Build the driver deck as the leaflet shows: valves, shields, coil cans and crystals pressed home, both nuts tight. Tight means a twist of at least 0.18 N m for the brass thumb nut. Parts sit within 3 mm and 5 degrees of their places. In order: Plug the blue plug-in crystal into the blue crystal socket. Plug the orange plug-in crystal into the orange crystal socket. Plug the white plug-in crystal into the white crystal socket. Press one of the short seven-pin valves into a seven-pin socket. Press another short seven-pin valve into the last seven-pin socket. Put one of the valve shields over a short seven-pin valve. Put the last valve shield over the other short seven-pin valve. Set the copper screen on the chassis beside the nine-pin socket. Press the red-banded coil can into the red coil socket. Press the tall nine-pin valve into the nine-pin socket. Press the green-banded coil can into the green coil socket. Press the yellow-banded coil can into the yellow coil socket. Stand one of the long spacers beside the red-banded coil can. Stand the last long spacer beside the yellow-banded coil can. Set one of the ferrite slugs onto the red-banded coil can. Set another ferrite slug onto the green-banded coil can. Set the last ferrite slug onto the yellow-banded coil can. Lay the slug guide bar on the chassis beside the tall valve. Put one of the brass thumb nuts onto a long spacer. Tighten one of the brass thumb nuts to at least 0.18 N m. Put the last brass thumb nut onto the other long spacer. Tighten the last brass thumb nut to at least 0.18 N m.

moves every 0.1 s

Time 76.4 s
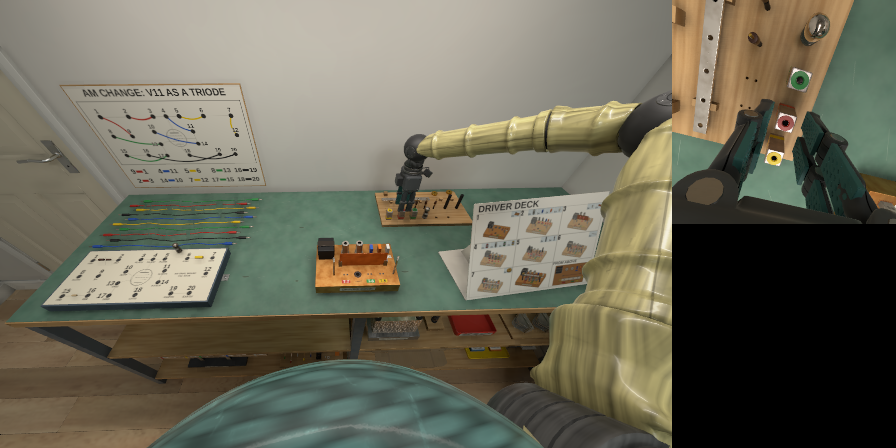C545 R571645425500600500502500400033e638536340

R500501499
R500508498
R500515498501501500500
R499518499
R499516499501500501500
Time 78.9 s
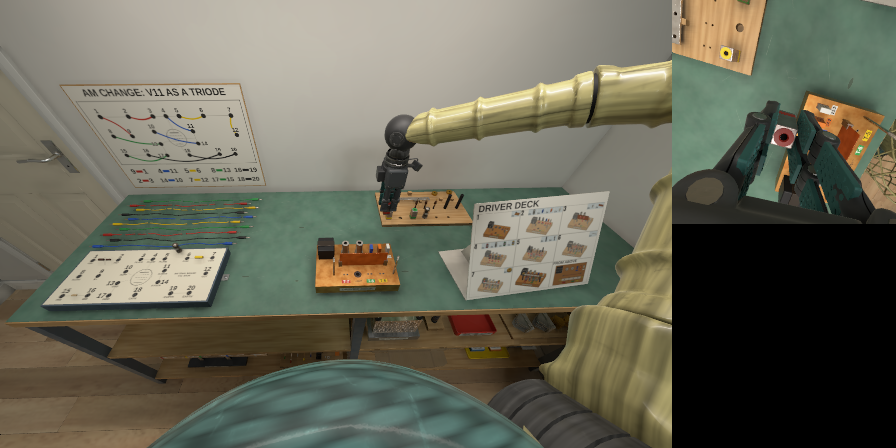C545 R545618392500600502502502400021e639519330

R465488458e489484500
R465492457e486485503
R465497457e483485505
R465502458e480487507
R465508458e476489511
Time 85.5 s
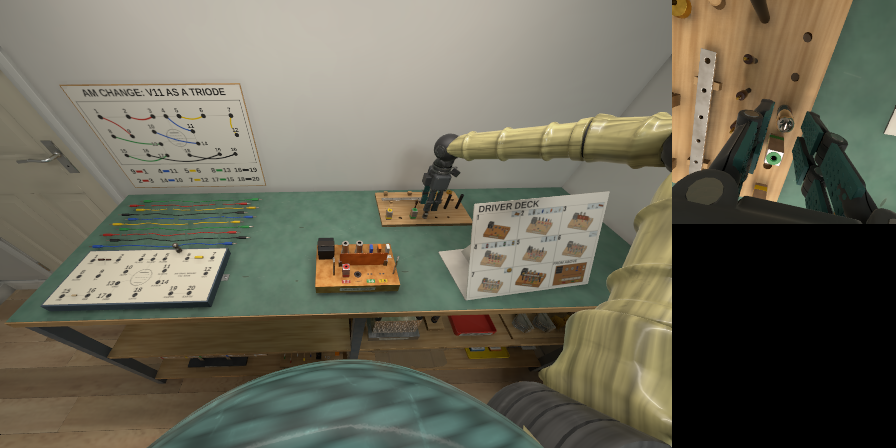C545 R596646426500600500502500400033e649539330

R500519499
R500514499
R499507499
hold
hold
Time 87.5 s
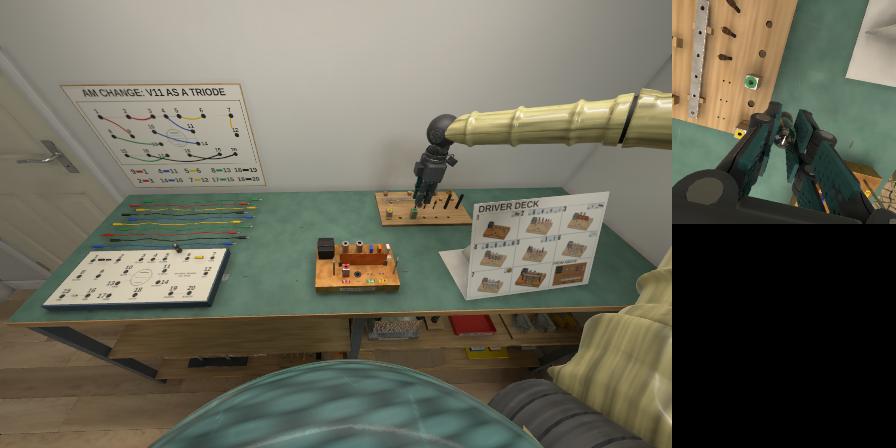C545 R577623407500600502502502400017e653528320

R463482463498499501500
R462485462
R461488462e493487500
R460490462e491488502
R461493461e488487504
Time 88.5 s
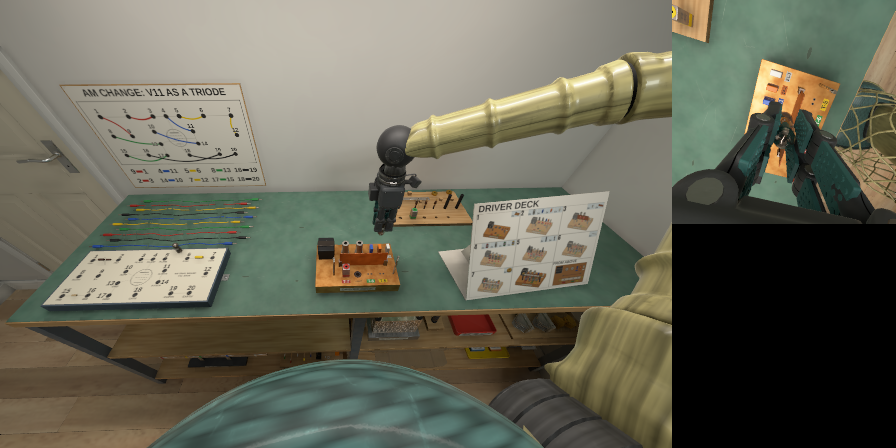C545 R536616366500600501503501400017e639511325

R467525466e470494522
R471532471e468499525
R479534479e474504524
R487532487e481508520
R494525493e488509514
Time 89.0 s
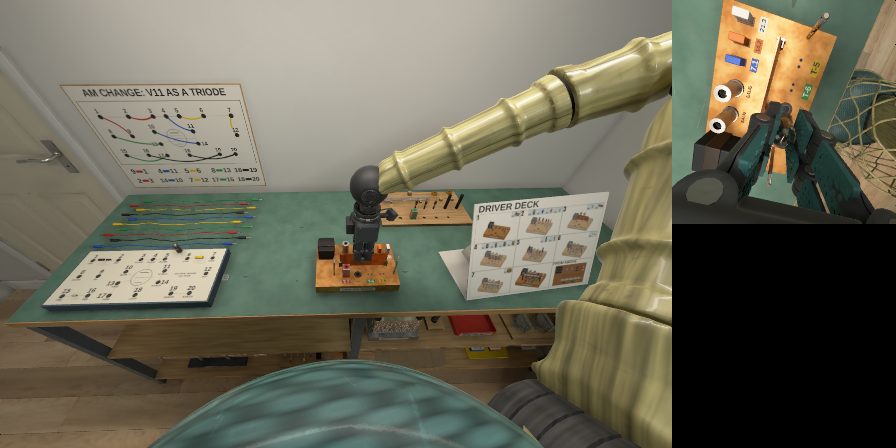C545 R523632353500600500503500400017e624510337

R498518496e493507509
R499512498e496505506
R499509499e497504505
Re498502502
R500501500
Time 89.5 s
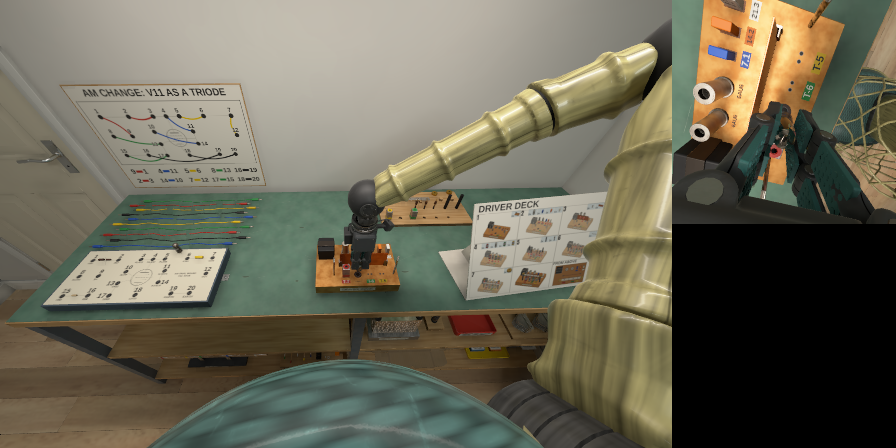C545 R522638352499600500503500400017e621513340

hold
hold
R499507500
R498514501
R498514501
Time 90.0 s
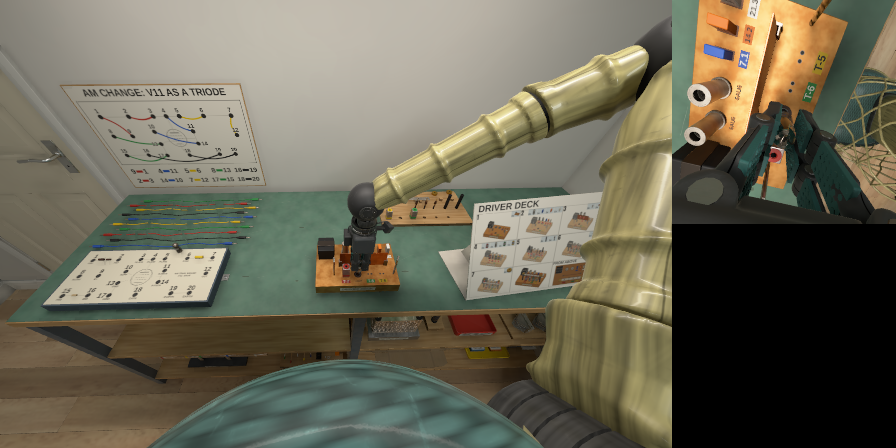C545 R522641352500600500503500400017e619514342

R499511500
R500509499e498506505
R500509500e498507505
R499511500e497507506
R499513500e496507506
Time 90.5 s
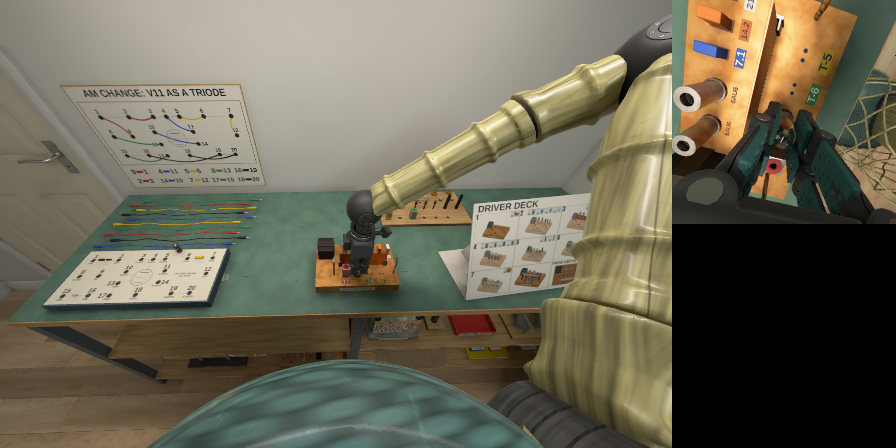C545 R522646352500600500503500400017e618516345

R499512500e497507505
hold
hold
R500504500
R500500500500500500511
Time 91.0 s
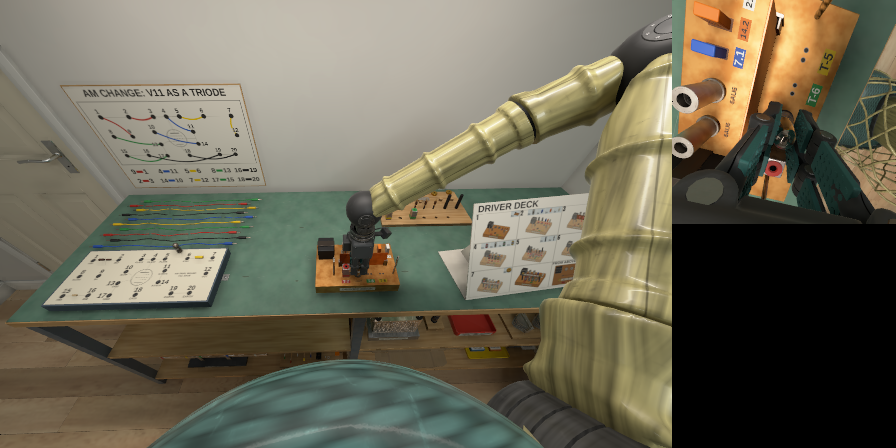C545 R522646352500600500503500400017e618516345

R500498500
hold
hold
R499498500
R499491500
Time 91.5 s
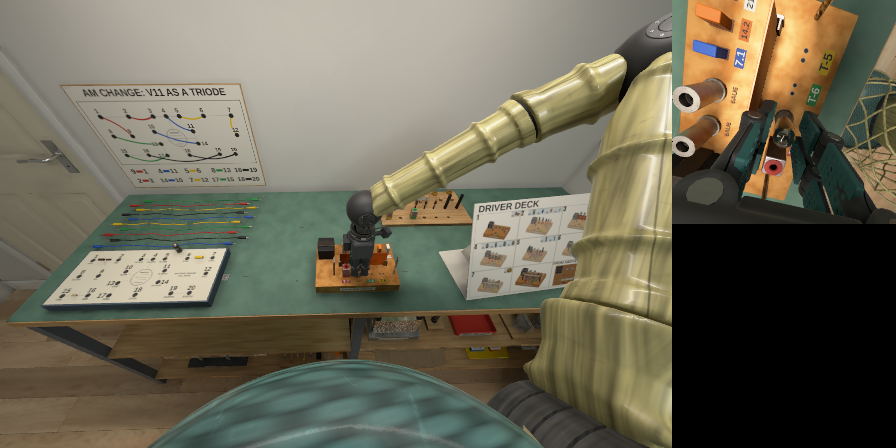C545 R522645352500600501503501400028e617516344

R500481501e510494491
R506471506
R512467514
R521472525
R528480534499501500505e532507480
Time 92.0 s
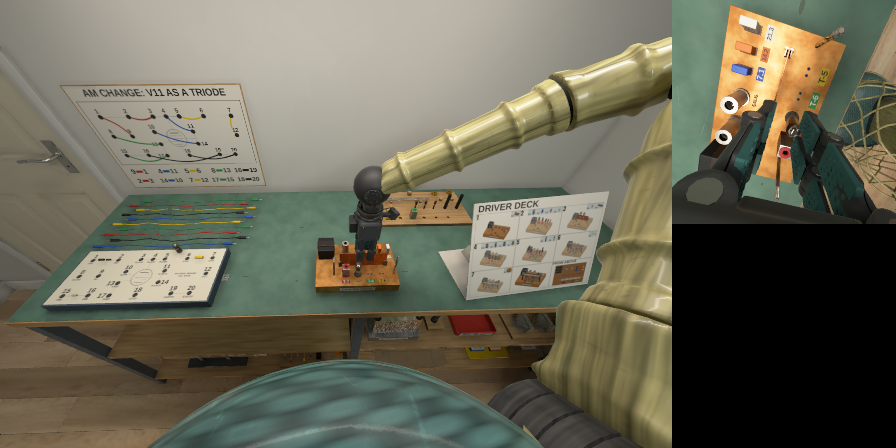C545 R525632357500600501503501400028e627511335

R533488539e531513484
R535493541e525512487
R534496541e520512490
R533498541e516512492
R534501540e512512495
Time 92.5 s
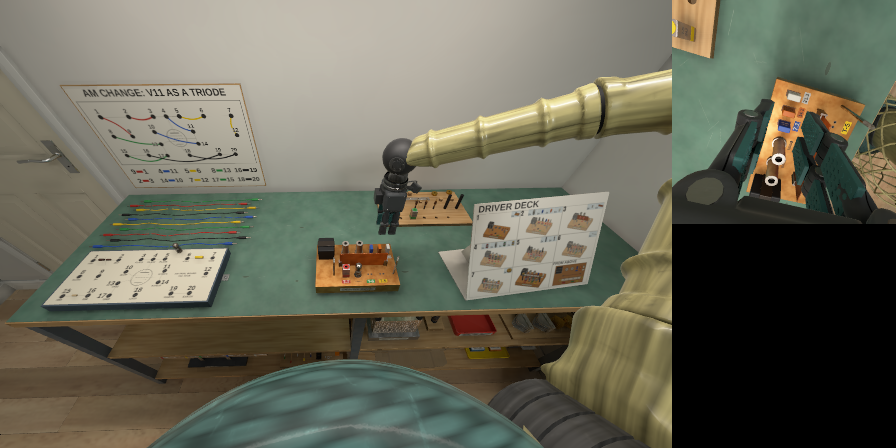C545 R546627380499600500502500400033e641519328

R534503541e510512497
R534506541e507512500
R533507541e505512502
R533509540e503512504
R534511540e502513505
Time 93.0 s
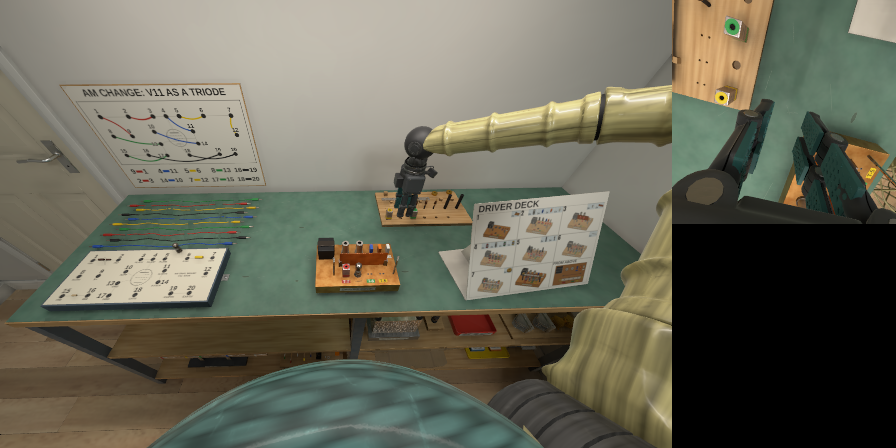C545 R562629401499600500502500400033e646526327

R533514539e499513508
R532517539e497513510
R529521536e495514512
R525524531e495516513
R517523520501500499500
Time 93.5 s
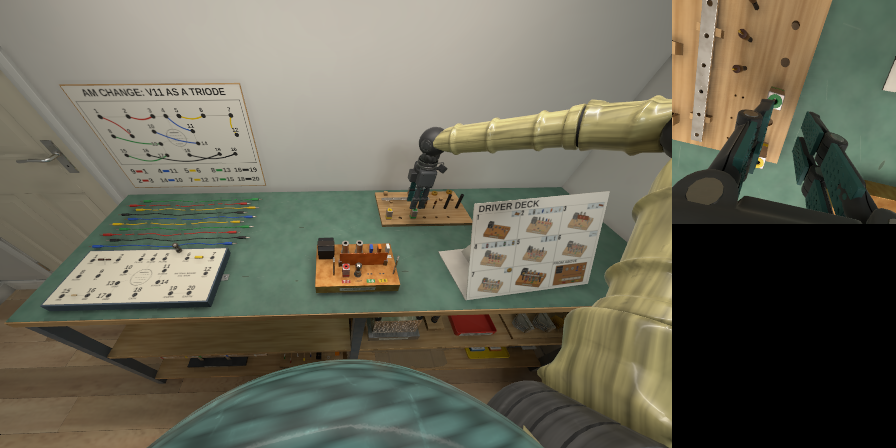C545 R581640422499600499502499400033e645534333

R508519510
R501510503
R499502500
R499500499
hold
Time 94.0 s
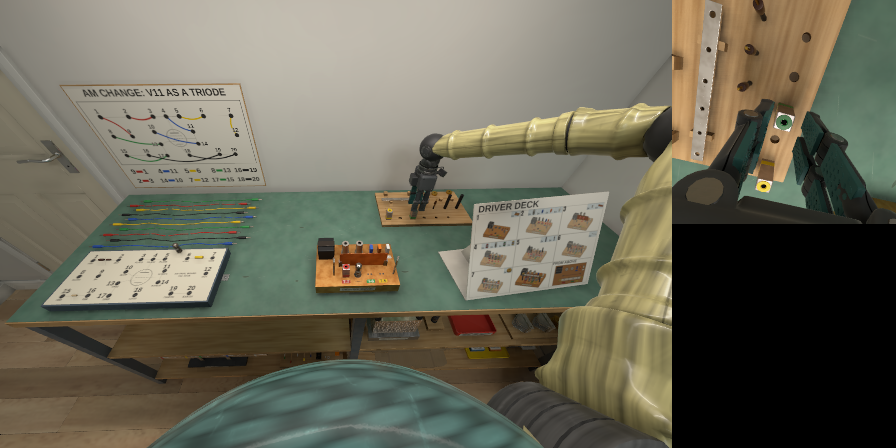C545 R584645425500600500502500400033e644536335

R500502500
R499508500
R499516500
R499519500
R499517500
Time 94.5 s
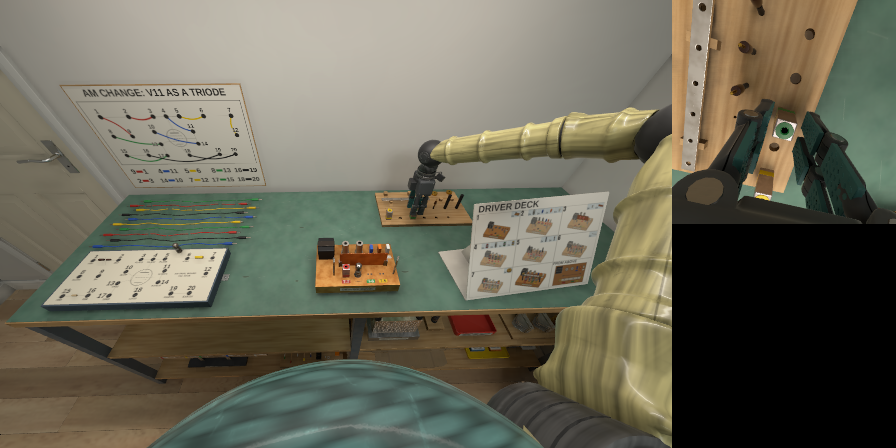C545 R584650425500600500502500400033e642538337

R499510499
hold
hold
R499499500500500500467
hold
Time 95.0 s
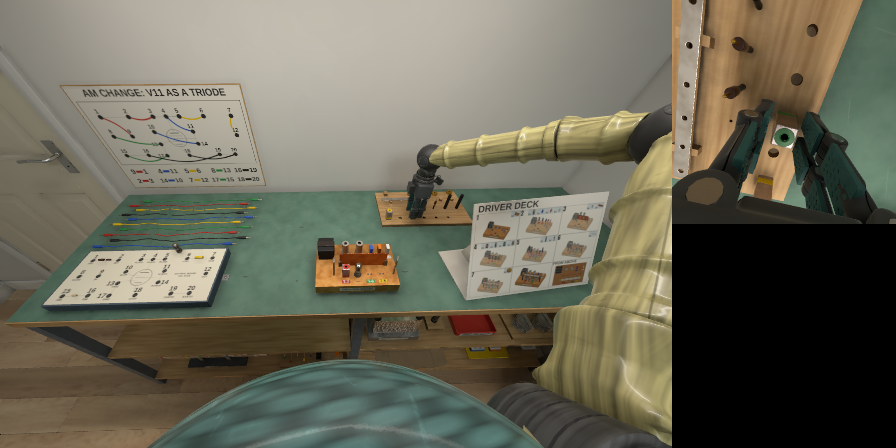C545 R583654425500600500502500400033e642539337

hold
R500499499
R500497499e504503497
R499489499
R497479497
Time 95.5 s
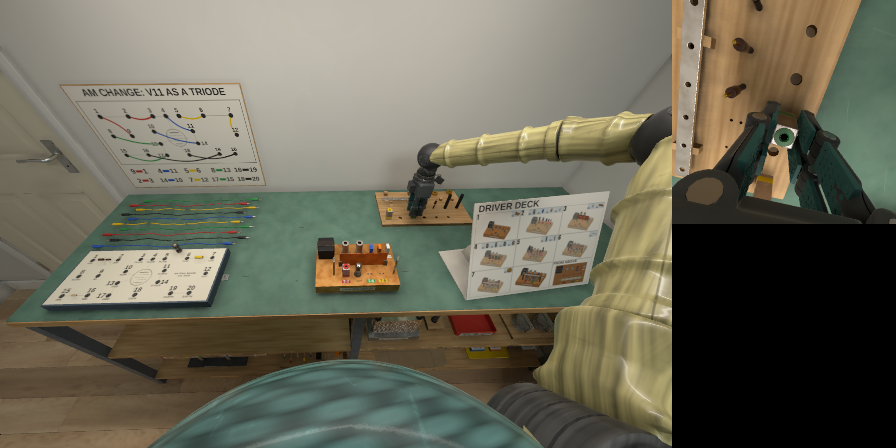C545 R583652425500600500502500400021e643539336

R490469487
R483463476500500500500
R477463468e510483483
R473467464
R472471462
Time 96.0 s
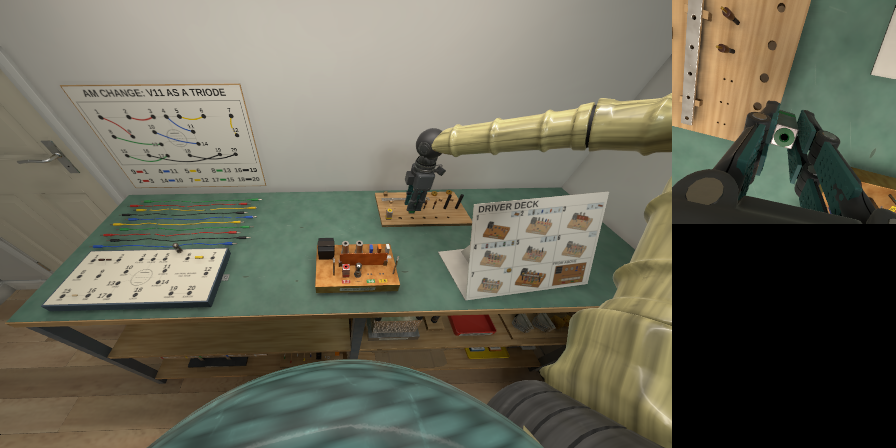C545 R574634412500600501502501400021e647530328

R471474460
R469476458e503486488
R469479457e502489490
R469483456e500488492
R468486456e496486495
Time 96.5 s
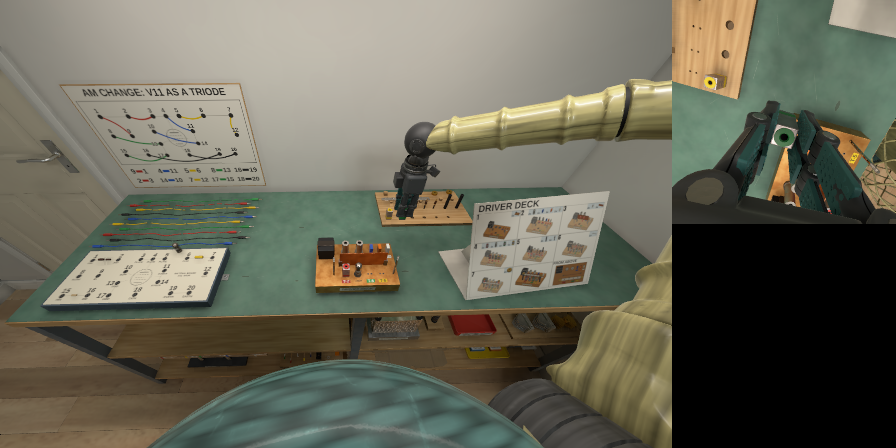C545 R558622389500600501502501400021e648521322

R467489455e493486498
R467493455e491486501
R467499455e488487505
R467506455e484488509
R470517458e480492514
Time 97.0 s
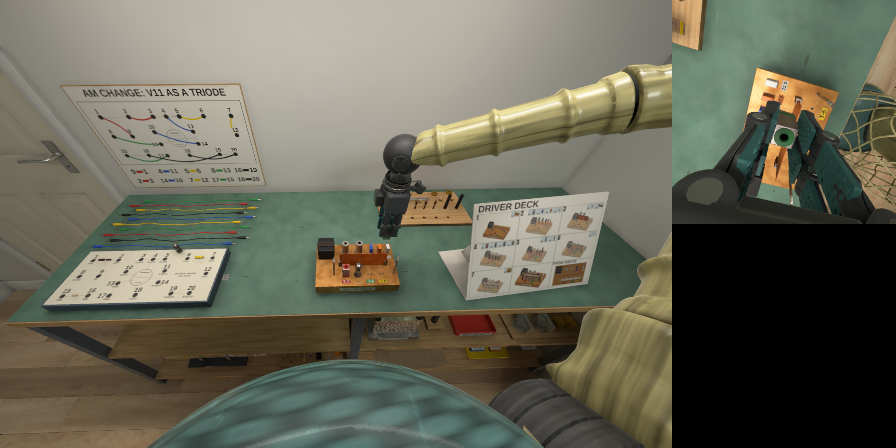C545 R540620365500600501502501400021e642514323

R473527463e478496519
R481533474e479502521
R489533484500499501500e484507519
R494527492e490509515
R498519496e493508510
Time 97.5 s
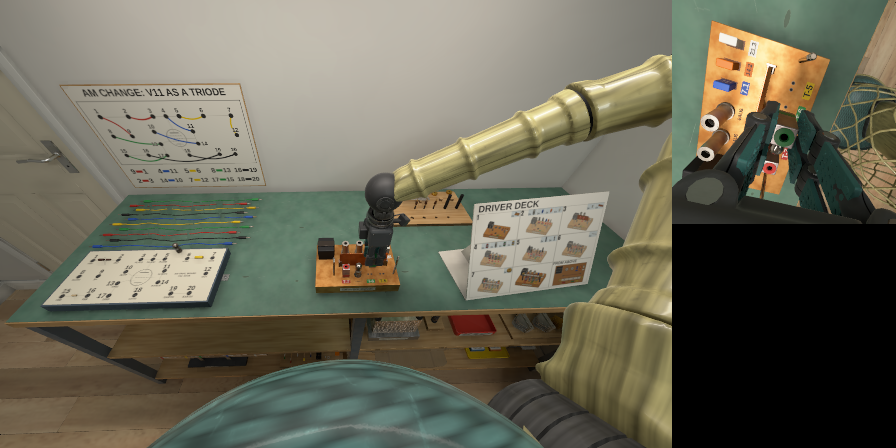C545 R532636353500600501503501400021e632514333

R499513498e496505506
R499508499e497504504
R499504500
hold
hold
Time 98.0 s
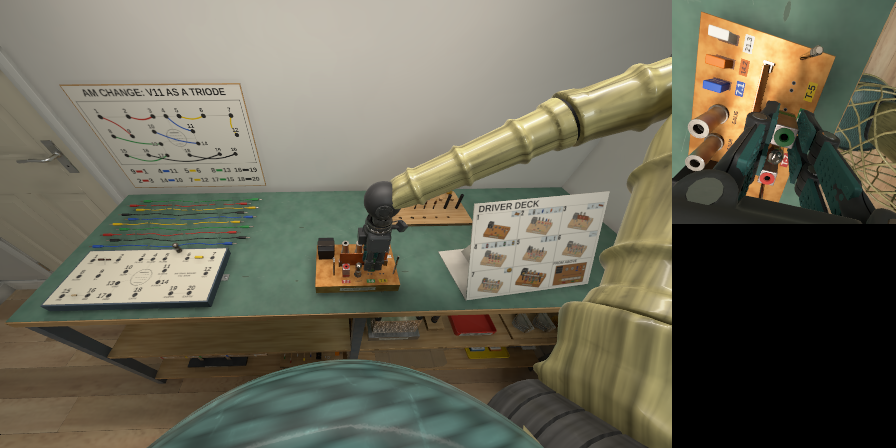C545 R531640352499600501503501400021e630516335

hold
R499505499
R499511499
R500512500
R500510500
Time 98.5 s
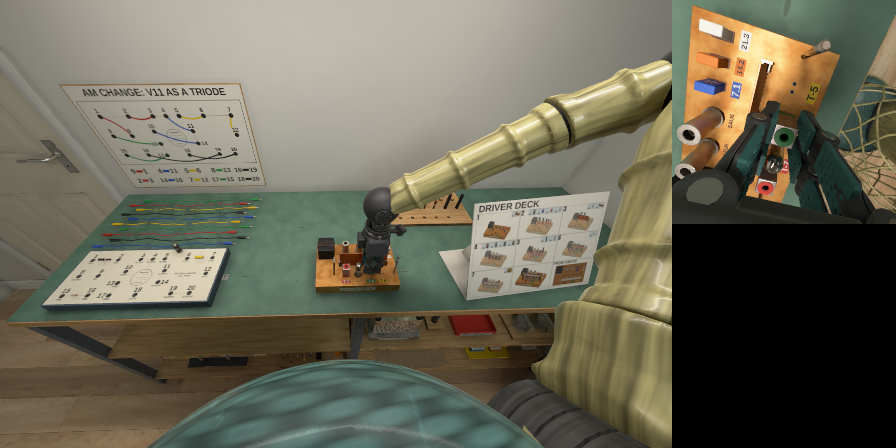C545 R531644352500600500503500400021e629517337

R500508499500501500500
R500508500
R500510500
R500512500e499509506
hold
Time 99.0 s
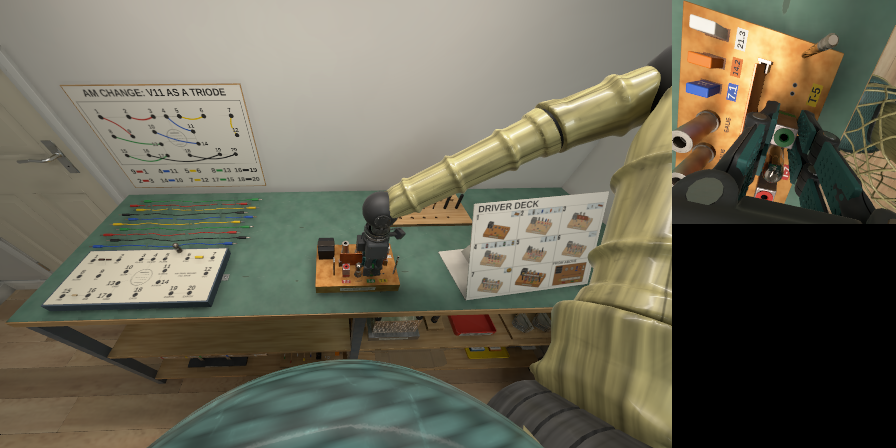C545 R531647352500600501502501400022e628519339

R500507499
hold
hold
R500503500
R500499499499500500510
R500498499499500500507
